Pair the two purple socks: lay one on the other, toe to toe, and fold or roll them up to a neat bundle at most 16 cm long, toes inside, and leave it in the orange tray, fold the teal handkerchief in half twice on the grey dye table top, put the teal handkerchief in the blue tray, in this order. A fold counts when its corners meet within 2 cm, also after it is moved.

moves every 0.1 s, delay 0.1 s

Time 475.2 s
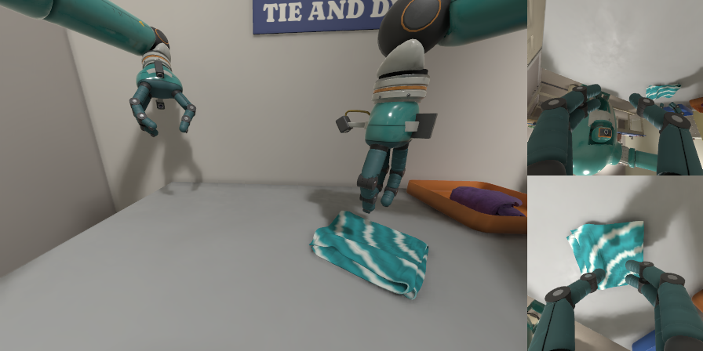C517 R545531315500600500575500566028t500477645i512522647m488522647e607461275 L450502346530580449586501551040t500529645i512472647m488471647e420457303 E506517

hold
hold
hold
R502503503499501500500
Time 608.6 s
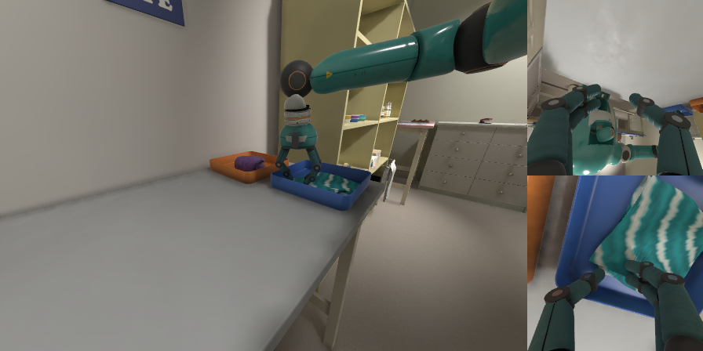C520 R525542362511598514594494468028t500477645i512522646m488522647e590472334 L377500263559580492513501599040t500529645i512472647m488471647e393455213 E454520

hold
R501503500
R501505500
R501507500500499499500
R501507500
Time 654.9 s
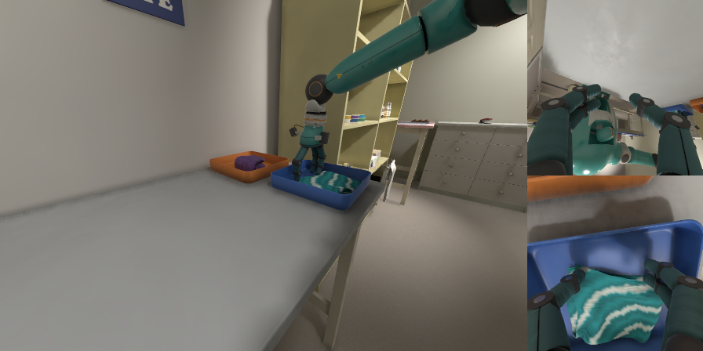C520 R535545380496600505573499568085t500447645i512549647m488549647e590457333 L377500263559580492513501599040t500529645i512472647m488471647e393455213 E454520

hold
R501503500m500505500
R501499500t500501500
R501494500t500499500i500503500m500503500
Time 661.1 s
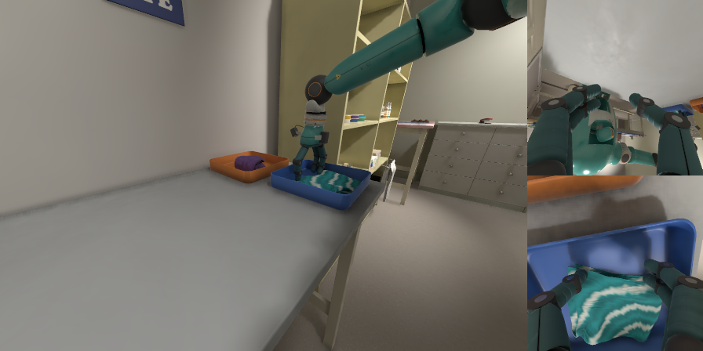C520 R536545381498600505575498566081t500451645i512548646m488549646e590458333 L377500263559580492513501599040t500529645i512472647m488471647e393455213 E454520

Rt500496500
Rt500496500m500503500
hold
R499505499t500494500i500502500m500505500
R498505497t500493500
R496505496500500500500i500502500
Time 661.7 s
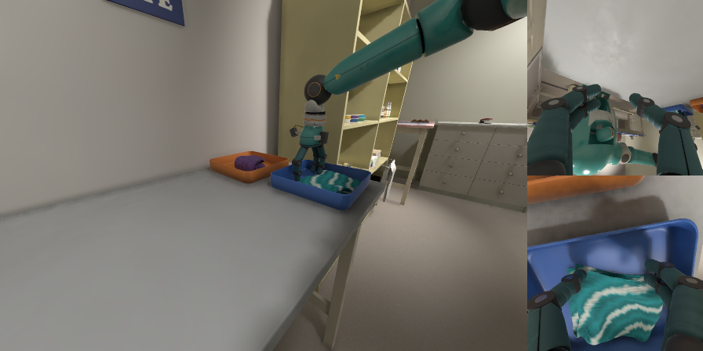C520 R536545381498600505575498566083t500450646i512549646m488550647e589458333 L377500263559580492513501599040t500529645i512472647m488471647e393455213 E454520

R495505495t500494499
R494505495t500492499i500503500m500505499
R497505497t500491499
R500505499t500490499i500504500m500506499
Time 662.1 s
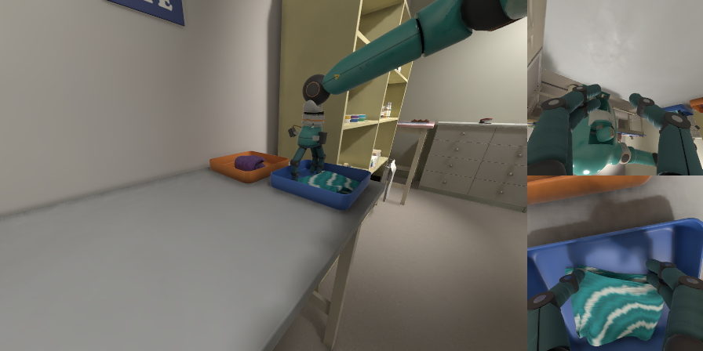C520 R534545379498600505575498566089t500447646i512551647m488554647e589458334 L377500263559580492513501599040t500529645i512472647m488471647e393455213 E454520

R502505501t500491499
R502505501500501500500t500491499i500504500m500507500
R502505501t500491499m500508500
R502505501
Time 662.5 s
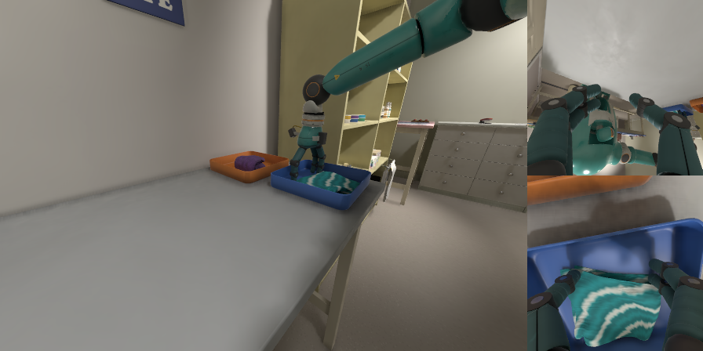C520 R534546380498600505575498566098t500441645i512555647m488556646e589458333 L377500263559580492513501599040t500529645i512472647m488471647e393455213 E454520

Rt500494499
Rt500496499i500501500
Rt500497500
Rt500498500
Rt500499500m500503500
Rt500504501i500496500m500498500
R500505498t500513501i500488500m500488500
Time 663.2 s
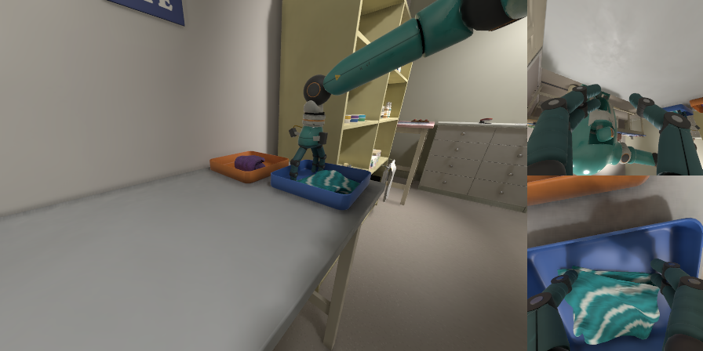C520 R535546380498600505576498565104t500438645i512557647m488560647e589458333 L377500263559580492513501599040t500529645i512472647m488471647e393455213 E454520

R499505498t500513501i500488500
R499505498t500512500i500495500m500487500
R499505498t500508500i500496500m500494501
R499502498t500507500m500494501
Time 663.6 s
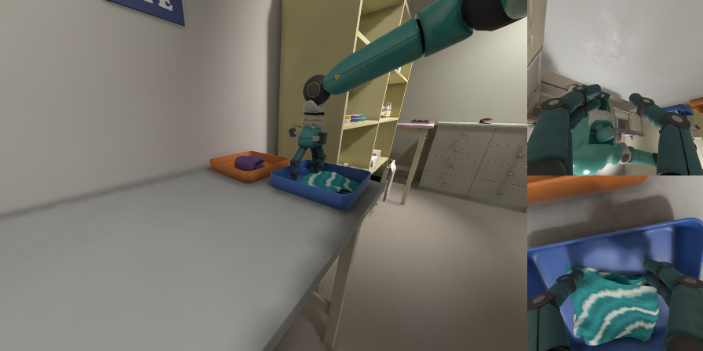C520 R534546379498600505576498565085t500447645i512547647m488551646e589458333 L377500263559580492513501599040t500529645i512472647m488471647e393455213 E454520

R500499499t500497501i500498500m500496501
R500494500t500503501i500493500m500490500
R498489502t500511500i500487499m500486499
R496486504t500517499i500485499m500484499
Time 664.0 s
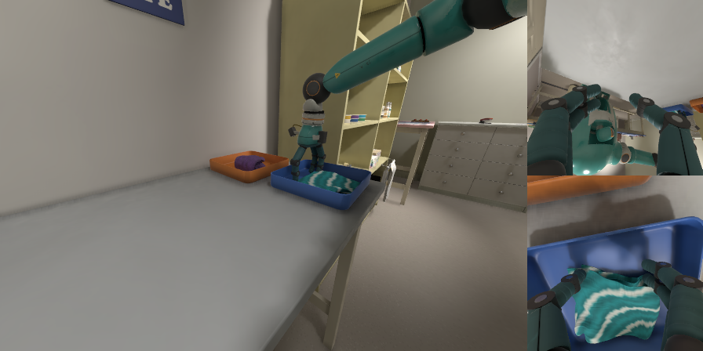C520 R534544379498600505576498565078t500450646i512544647m488546647e590457333 L377500263559580492513501599040t500529645i512472647m488471647e393455213 E454520

R495487505t500515498i500487498m500487499e495495502
R497492504t500495500i500510501m500508501e496497502
R499497502i500514501m500512501
hold
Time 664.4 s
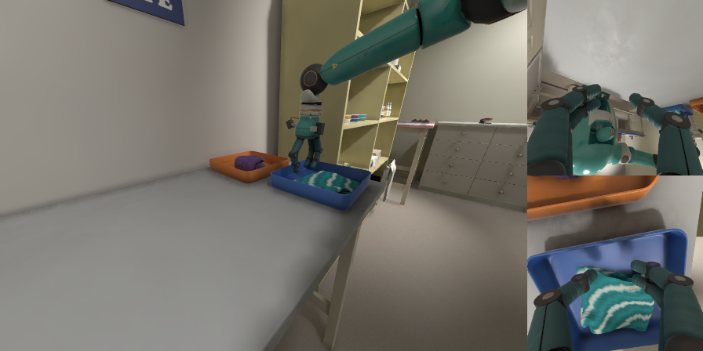C520 R532539381498600505576498565051t500465645i512531646m488533646e589455333 L377500263559580492513501599040t500529645i512472647m488471647e393455213 E454520

R500500500 L500500500
Rt500502500i500498500m500498500
Rt500511500i500489500m500489500
R501500501t500512500i500488500m500488500
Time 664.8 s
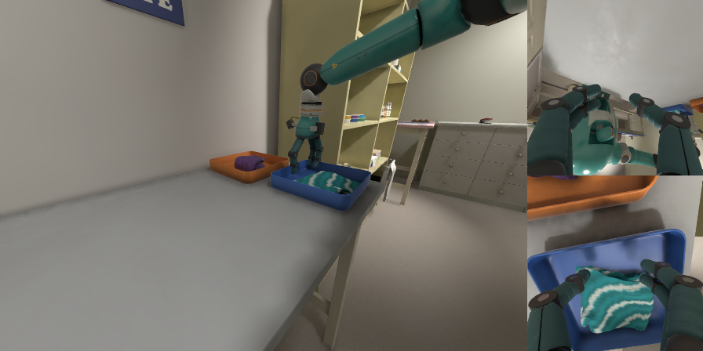C520 R533539381498600505576498565070t500456646i512543647m488543647e589456333 L377500263559580492513501599040t500529645i512472647m488471647e393455213 E454520

R502500501501499500500t500512500i500488500m500488500
R503501502t500512500i500488500m500488500
R503501502501499500500t500503499i500498499m500497499
R503501502501498500500t500502500i500499500m500498500
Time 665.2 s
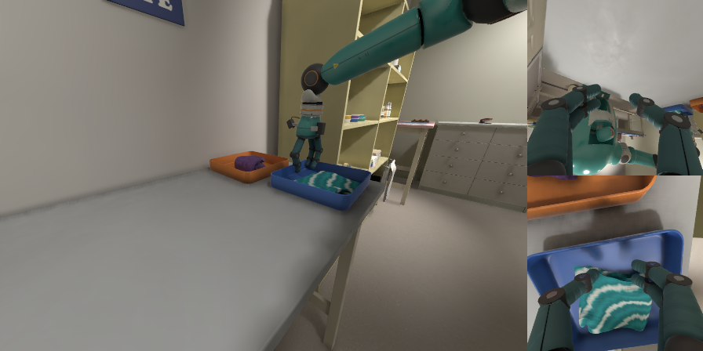C520 R533539381498600506575497566041t500471646i512529647m488529647e589455333 L377500263559580492513501599040t500529645i512472647m488471647e393455213 E454520

R504500502502498500500t500502500i500499500m500499500
R503500503t500509498i500493499m500493499
R503500502501499500500t500501500i500499500m500499500
R503501502501498500500t500501500i500499500m500499500
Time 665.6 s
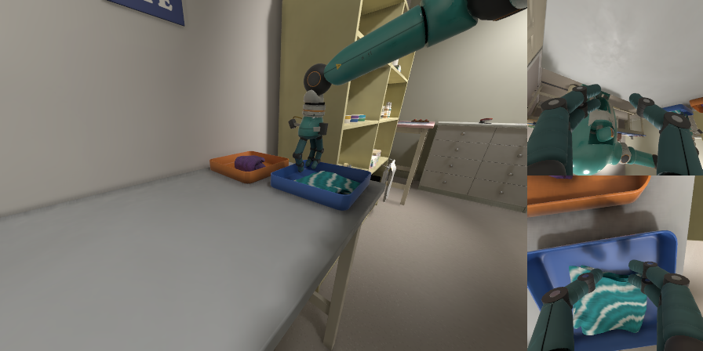C520 R535539382498600508574496568030t500477645i512524646m488524646e590455332 L377500263559580492513501599040t500529645i512472647m488471647e393455213 E454520

R504501502502498499500t500506499i500495499m500495499
R503501502t500499500i500501500m500500501
R503501502501499500500t500505499i500496499m500495499
R504503502501498500500t500497501i500500501m500500501
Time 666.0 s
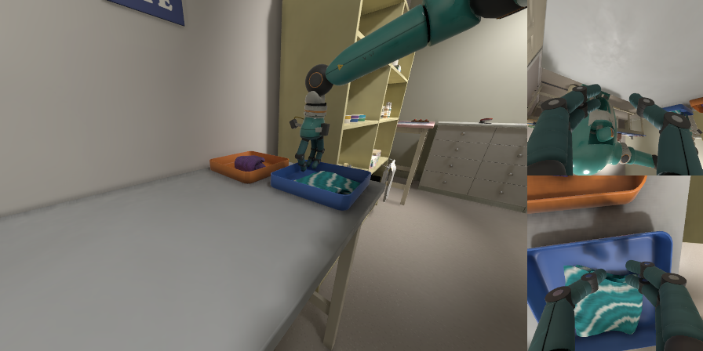C520 R536540383499599510572494569026t500479644i512523646m488522646e590454332 L377500263559580492513501599040t500529645i512472647m488471647e393455213 E454520

R504504500t500498501
R503505499500498500500
R503506499m500501500
R504506498500499500500
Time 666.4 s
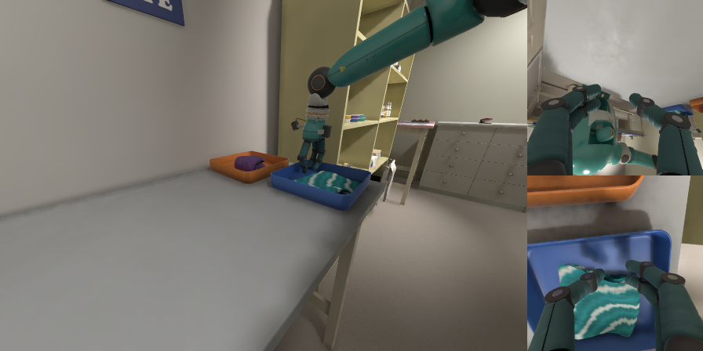C520 R538541383498599511570494571028t500477645i512523647m488522647e591454332 L377500263559580492513501599040t500529645i512472647m488471647e393455213 E454520

R504505497500499500500
R503504497500499501500
R502503498
R502502499
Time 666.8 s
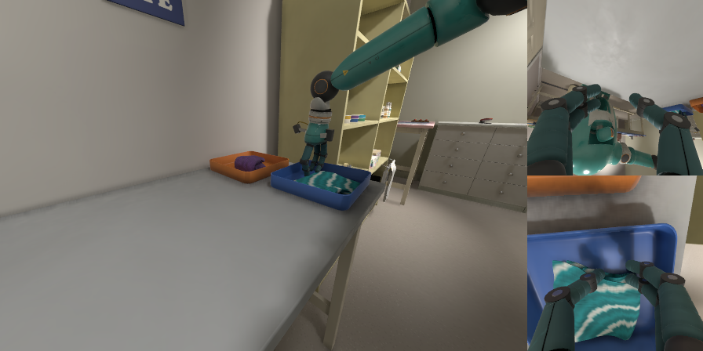C520 R539544382497599511569494572029t500477645i512523647m488522647e592453331 L377500263559580492513501599040t500529645i512472647m488471647e393455213 E454520

R501501499
hold
hold
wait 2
R499501500501500498500
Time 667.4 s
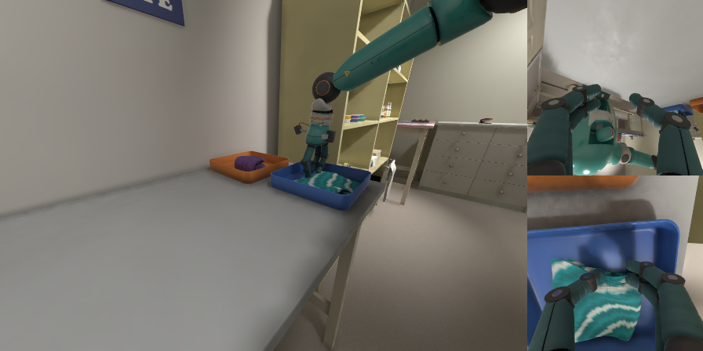C520 R540544382497599511569494572029t500477645i512523647m488522647e592453331 L377500263559580492513501599040t500529645i512472647m488471647e393455213 E454520

R499502500501499497500
R499502499501497499500
R500501499500496500500
R501502499
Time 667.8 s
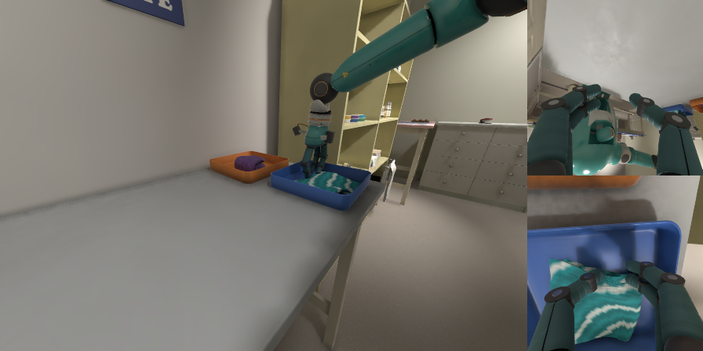C520 R539545382499599512568492573029t500477645i512523647m488522647e591454331 L377500263559580492513501599040t500529645i512472647m488471647e393455213 E454520

R501504500
R501504500
R501505500
hold
hold
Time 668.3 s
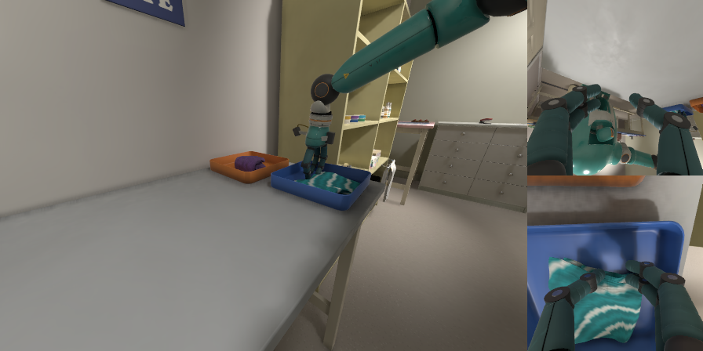C520 R539545382498599512566492575029t500477645i512523647m488522647e592454331 L377500263559580492513501599040t500529645i512472647m488471647e393455213 E454520

hold
hold
Rt500499501
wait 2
R501505500500499500500
R501505500500500500500t500496501i500502500m500502500
R500505500499503500500t500495501
R499505499499505501500t500493501i500504500m500504499
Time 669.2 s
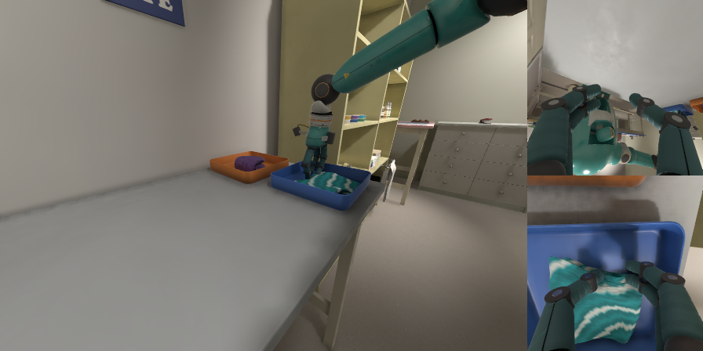C520 R539545382498599511566493575029t500477645i512523647m488523647e592454331 L377500263559580492513501599040t500529645i512472647m488471647e393455213 E454520

R497505499500505501500t500491501m500505499
R497504499500505500500t500490502m500505500
Rm500502501
Rt500492502
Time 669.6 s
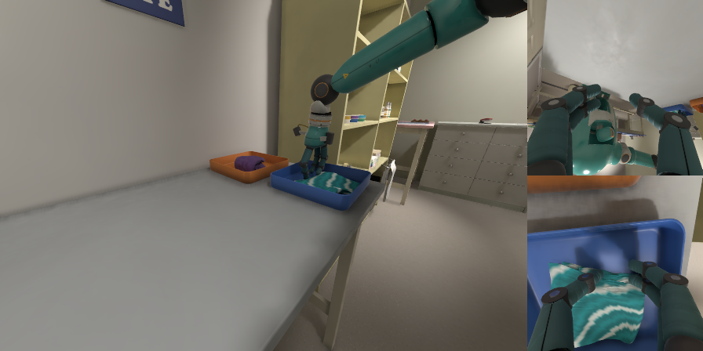C520 R539545382497599511571494570036t500474645i512526647m488527646e591454332 L377500263559580492513501599040t500529645i512472647m488471647e393455213 E454520

R500505499500501500500m500499500
Rt500493501
hold
hold
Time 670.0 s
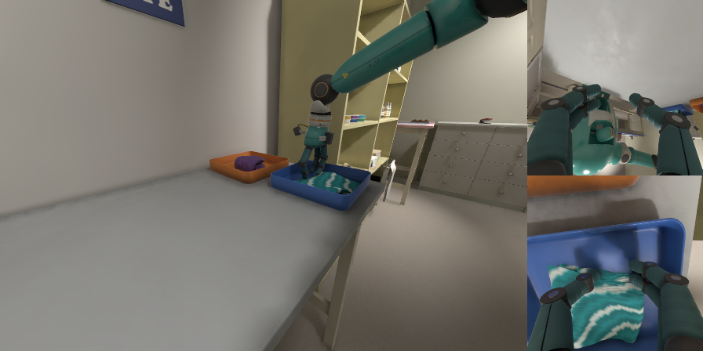C520 R538545382497599511572495569039t500471645i512527647m488527646e591454332 L377500263559580492513501599040t500529645i512472647m488471647e393455213 E454520

hold
R500503498502500496500
R499502498504500492500
R499502498505501491500t500496501
R499501498506503490500i500501500
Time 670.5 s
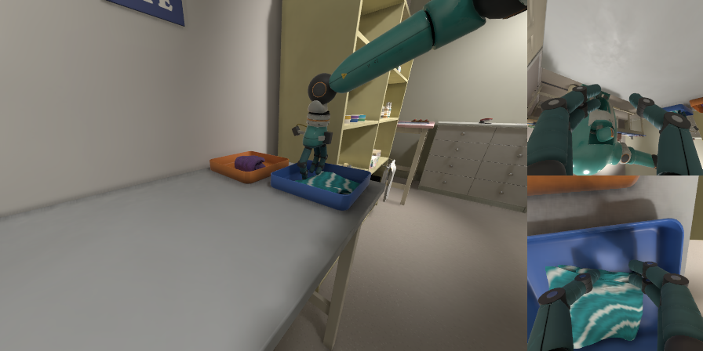C520 R538545381502599513572489569040t500470645i512527647m488527646e591455332 L377500263559580492513501599040t500529645i512472647m488471647e393455213 E454520

R499502498506505490500t500497501
R500502498506506492500m500501500
R502503498504509495500
R502504498503511497500i500501500
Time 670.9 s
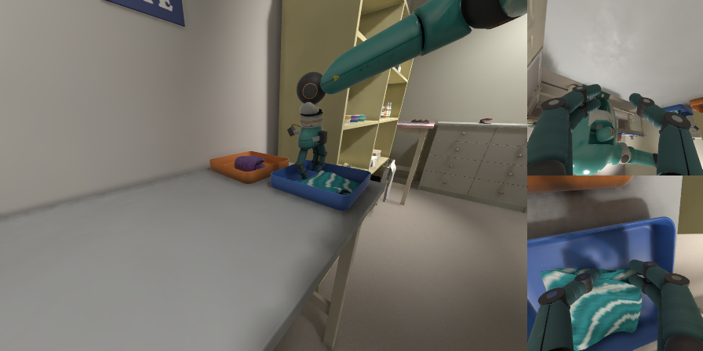C520 R538544381515597521574475563041t500470645i512528647m488527646e589457334 L377500263559580492513501599040t500529645i512472647m488471647e393455213 E454520

R503504498502511499500
R503504498501511500500t500496501i500502500m500501500
R504504498501511500500i500501500
R504504498501511500500t500495501i500502500m500502500
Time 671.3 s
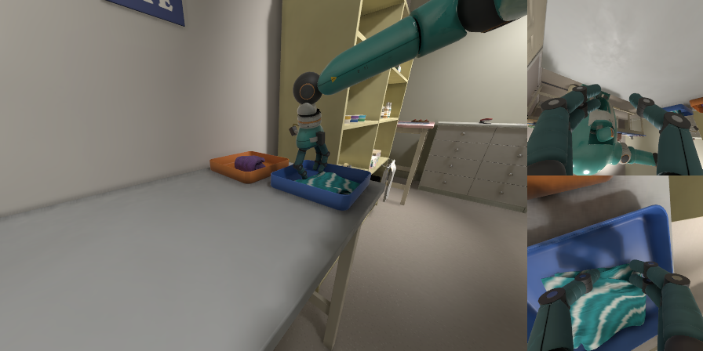C520 R539543380519596521582473550042t500470645i512528647m488528646e588458334 L377500263559580492513501599040t500529645i512472647m488471647e393455213 E454520

R504504499501511501500t500495501
R503504499501510501500t500495501
hold
R502504500
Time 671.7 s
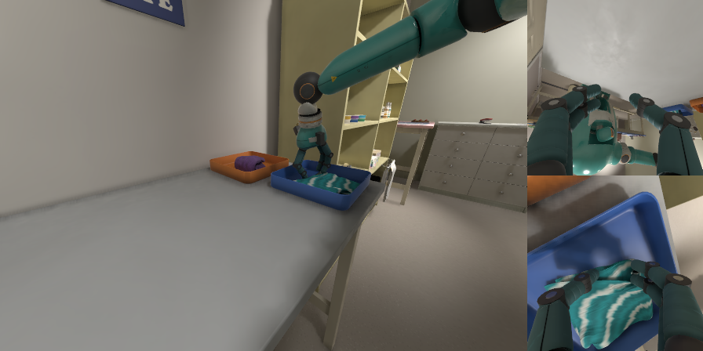C520 R540543379520596519590474536045t500468645i512530647m488530646e588458334 L377500263559580492513501599040t500529645i512472647m488471647e393455213 E454520

hold
R501504500500501499500
hold
hold
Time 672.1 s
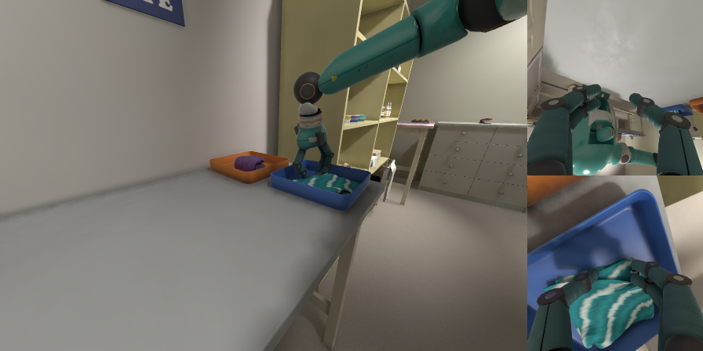C520 R540543379520596519590474535045t500468645i512530647m488530646e588458334 L377500263559580492513501599040t500529645i512472647m488471647e393455213 E454520

hold
R501504502499496500500
R501504503498491501500
R501504503498489501500t500497501
R500504503498489501500
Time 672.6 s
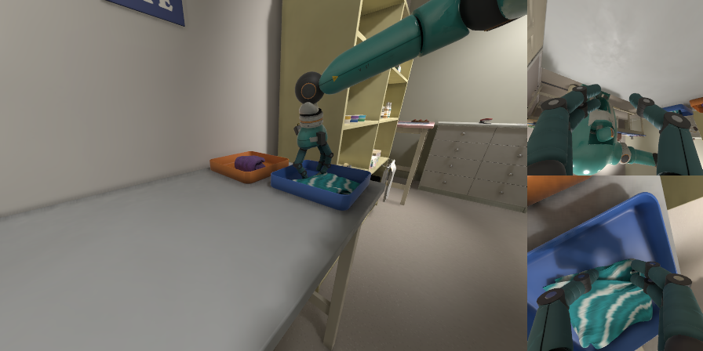C520 R540543380518597519588476541046t500468646i512530647m488530646e589457334 L377500263559580492513501599040t500529645i512472647m488471647e393455213 E454520

R500504503497489502500
R500503503497489502500
R500503503497489501500
R500502503498489501500
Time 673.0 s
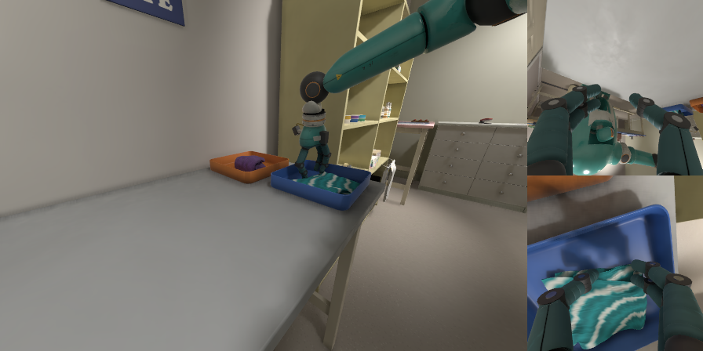C520 R539544381511598517581481555046t500468646i512530647m488530646e590456333 L377500263559580492513501599040t500529645i512472647m488471647e393455213 E454520

R499501502498489501500
R499501502498490500500t500499500
R499501502499494500500
R500500500
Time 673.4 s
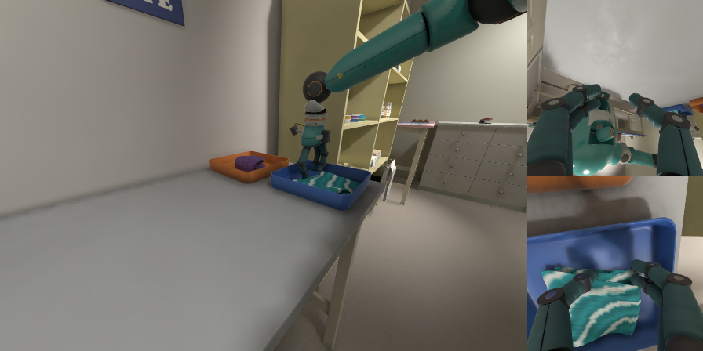C520 R539544382507599515571484568047t500467646i512530647m488530646e590456333 L377500263559580492513501599040t500529645i512472647m488471647e393455213 E454520

hold
Rt500501500
Rt500498500i500503500m500503500
R499499501
R499497502t500496500i500504500m500504501
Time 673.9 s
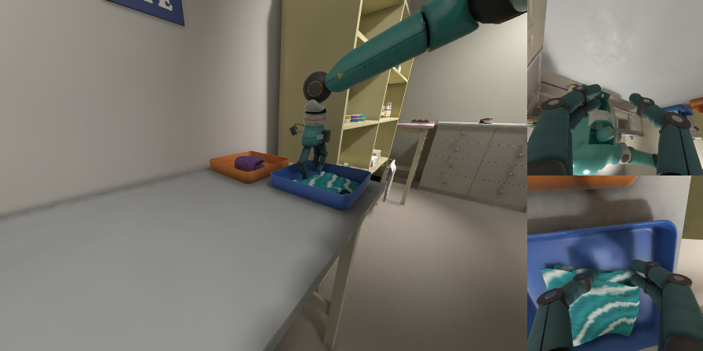C520 R539544382507599515570485569047t500467646i512531647m488530646e590456332 L377500263559580492513501599040t500529645i512472647m488471647e393455213 E454520

R498494503499500500500t500489499i500511500m500511500
R497492504498500500500t500491500
R498491504496501499500
R499491504492502498500t500498500
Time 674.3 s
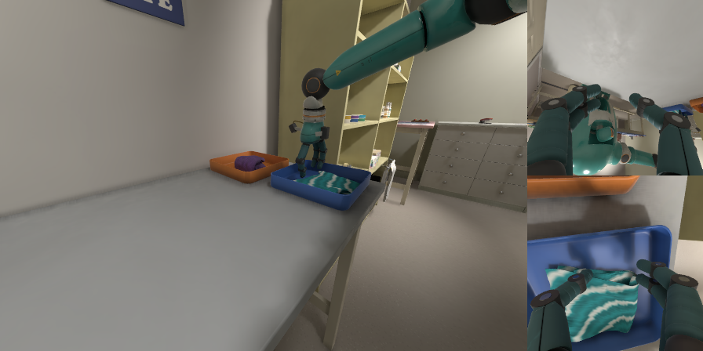C520 R538541383507599514570486570065t500458646i512540647m488539647e589456333 L377500263559580492513501599040t500529645i512472647m488471647e393455213 E454520

R500491504489502497500
R501492503487503496500t500496500i500504500m500505500
R501493503486503496500t500493500i500507500m500508500
R501493504486502496500i500507500
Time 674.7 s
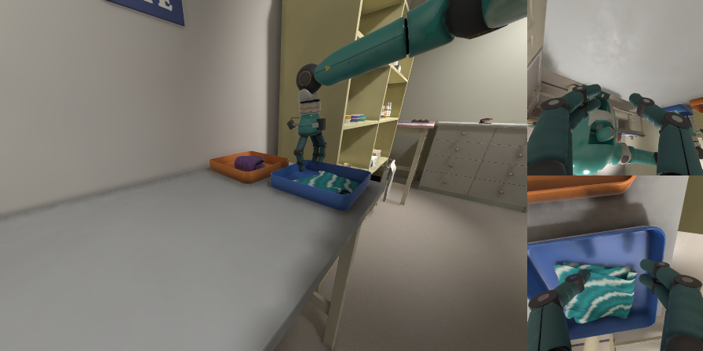C520 R538537384511599498573493569071t500455646i512543647m488543646e585460336 L377500263559581492513501599040t500529645i512472647m488471647e393455213 E454520

R501494504487502494500e475512511
R502495504488501493500
R502496504489500492500
R503497505489500490500
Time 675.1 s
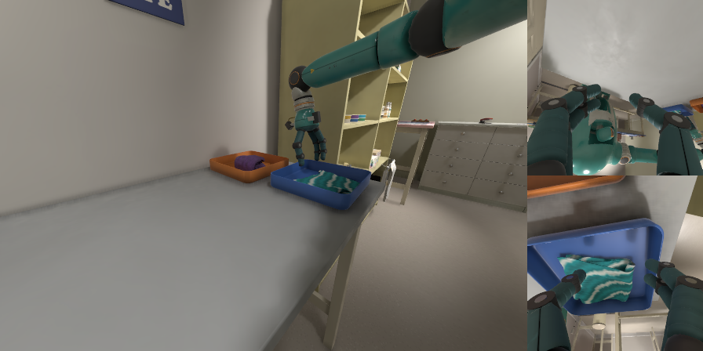C520 R539534385519596478574501567084t500449646i512550647m488550646e574466341 L376500263559580491513501599040t500529645i512472647m488471647e392455213 E454520

R503498505489500490500
R502497504490500491500
R502498503493500493500
R501499502496500496500
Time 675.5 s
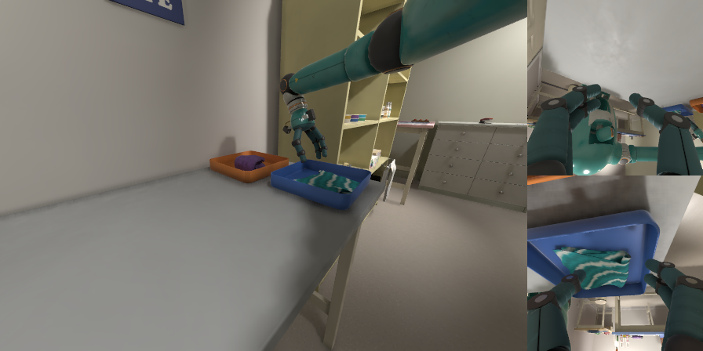C520 R540532387531587463575502567084t500449646i512550647m488550646e559471344 L376499263559581492513501599040t500529645i512472647m488471647e393455213 E454520

R501499501498500498500
R501500500
hold
hold
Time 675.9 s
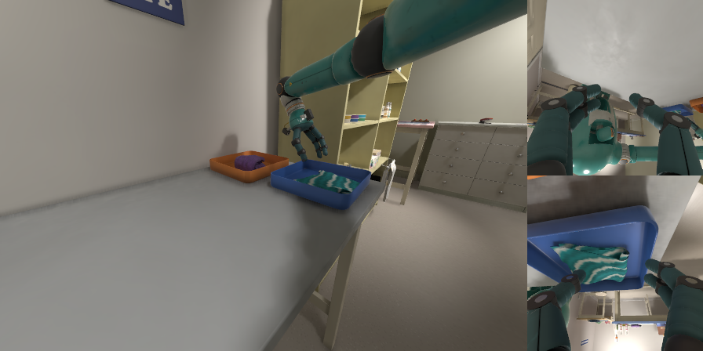C520 R540532387534584459575502567084t500449646i512550647m488550646e553473345 L377499263559581492513501599040t500529645i512472647m488471647e393455213 E454520

hold
R499500499501500501500t500510500i500492500m500491500
R498500498502500502500t500514500i500489500m500487500
R497501497504500503500i500489500m500488500
